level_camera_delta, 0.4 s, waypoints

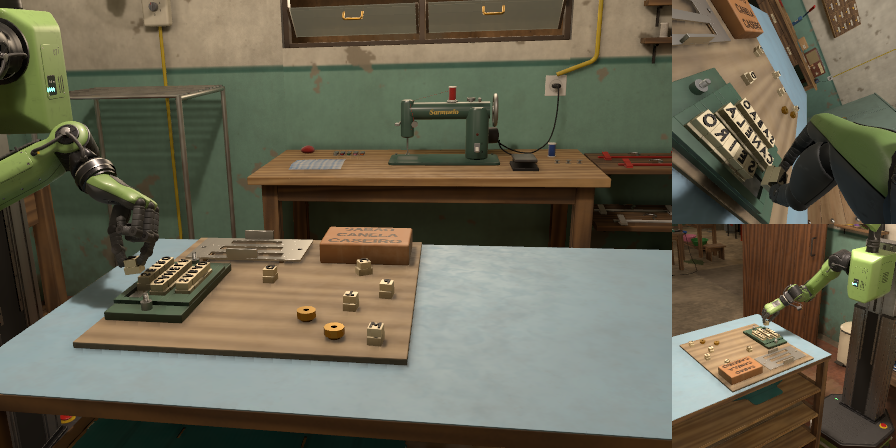R -331 321 971, 3 87 -48, 97 -14 -19, 9, tips 15 28 125, 16 61 125, 6 44 71, -10 40 62. Base. Camera 407, -1 27 96, 100 3 0

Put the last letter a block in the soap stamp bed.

R506518500504501499496t500502500i500497500m500500500r500500500 B500500500
